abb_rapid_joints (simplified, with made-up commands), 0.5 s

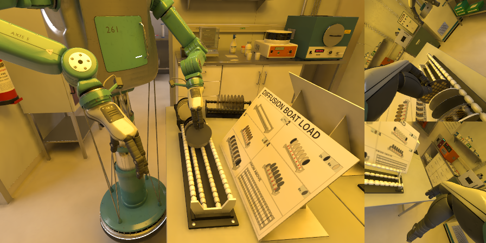R joints 84 56 -113 106 36 -48 79, 487 -274 213, 0 0 -100, 100 0 0, 96, tips 15 -12 123, 21 106 124, 4 106 125. L joints 35 26 -64 99 21 -54 18, 451 47 148, 17 6 -98, -71 70 -8, 0, tips 15 -41 124, 22 -52 125, 4 -52 125. Torso joints 520. Base. Camera 818 -456 517, -57 65 -50, 75 66 1
T_ROB_R: MoveAbsJ [84.5,55.5,-113.4,106.3,36.1,-48.2,78.6], v10, fine, tool0;
T_ROB_R: g_MoveTo 96.0;
T_ROB_R: Set_thumb [15.0,-12.0,123.1];
T_ROB_R: Set_index [21.2,105.6,124.3];
T_ROB_R: Set_middle [4.0,106.3,125.3];
T_ROB_L: MoveAbsJ [35.3,26.3,-63.5,98.7,20.6,-54.1,18.5], v10, fine, tool0;
T_ROB_L: g_MoveTo 0.0;
T_ROB_L: Set_thumb [15.1,-40.8,124.1];
T_ROB_L: Set_index [21.6,-52.1,125.1];
T_ROB_L: Set_middle [4.4,-52.1,125.1];
Set_torso [519.5];
Set_base [0.0,0.0,0.0];

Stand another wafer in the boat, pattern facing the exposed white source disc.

T_ROB_L: MoveAbsJ [34.4,25.9,-63.8,97.0,19.7,-52.4,18.4], v20, fine, tool0;
T_ROB_L: Set_thumb [15.3,-48.9,121.5];
T_ROB_L: Set_index [20.7,-46.7,123.0];
T_ROB_L: Set_middle [4.6,-48.3,123.2];
Set_base [-0.1,0.1,0.0];
